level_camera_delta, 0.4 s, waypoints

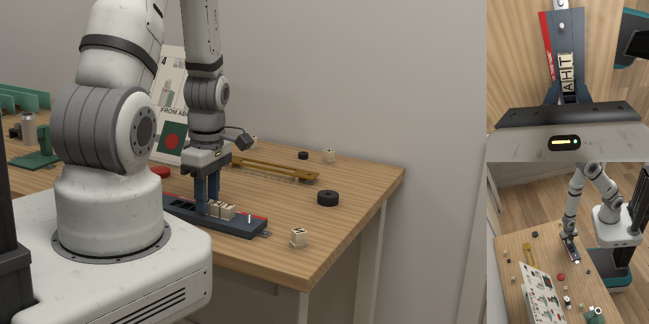R -63 477 1051, 0 100 0, -49 0 -87, 32. Base. Camera 513, 1 35 94, 100 -2 0

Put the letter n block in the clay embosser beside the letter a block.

R509468494500505500507 B500500500
